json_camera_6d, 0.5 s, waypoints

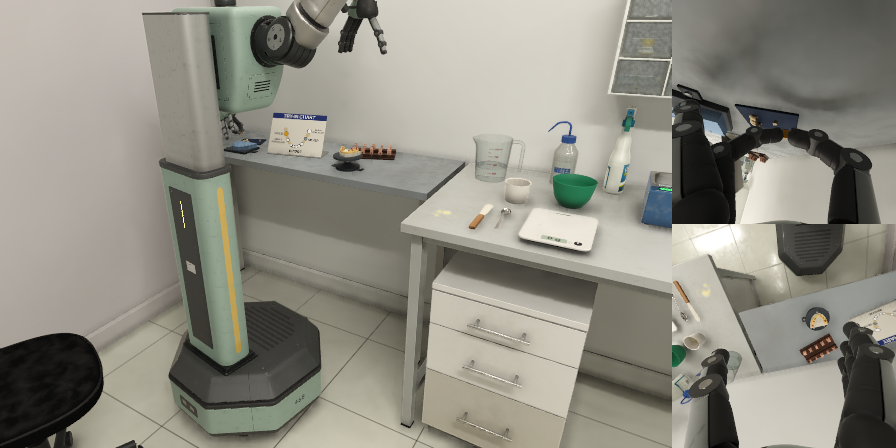R 85 -543 1485, 2 91 41, -75 -25 61, 126, tips 0 -75 145, 23 74 147, 0 74 147, -23 74 147. L -437 -413 2200, 56 83 8, 25 -26 93, 4, tips 0 13 130, 23 -94 137, 0 -8 131, -23 -99 132. Base. Camera 1350, -1 -91 -41
{"right": {"position": [0.085, -0.543, 1.485], "rotation": [-0.659, 0.323, -0.679, -0.751, -0.255, 0.609], "gripper": 0.126, "thumb": [0.000, -0.075, 0.145], "index": [0.023, 0.074, 0.147], "middle": [0.000, 0.074, 0.147], "ring": [-0.023, 0.074, 0.147]}, "left": {"position": [-0.437, -0.413, 2.200], "rotation": [-0.791, 0.500, 0.352, 0.252, -0.258, 0.933], "gripper": 0.004, "thumb": [0.000, 0.013, 0.130], "index": [0.023, -0.094, 0.137], "middle": [0.000, -0.008, 0.131], "ring": [-0.023, -0.099, 0.132]}, "base": [0.000, 0.000, 0.000]}

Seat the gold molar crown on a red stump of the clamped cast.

{"right": {"position": [0.084, -0.543, 1.485], "rotation": [-0.659, 0.324, -0.679, -0.751, -0.255, 0.608], "gripper": 0.126, "thumb": [0.000, -0.075, 0.145], "index": [0.023, 0.074, 0.147], "middle": [0.000, 0.074, 0.147], "ring": [-0.023, 0.074, 0.147]}, "left": {"position": [-0.439, -0.413, 2.201], "rotation": [-0.793, 0.497, 0.352, 0.252, -0.258, 0.933], "gripper": 0.000, "thumb": [0.000, 0.009, 0.128], "index": [0.023, -0.094, 0.136], "middle": [0.000, -0.003, 0.129], "ring": [-0.023, -0.099, 0.133]}, "base": [0.000, 0.000, 0.000]}
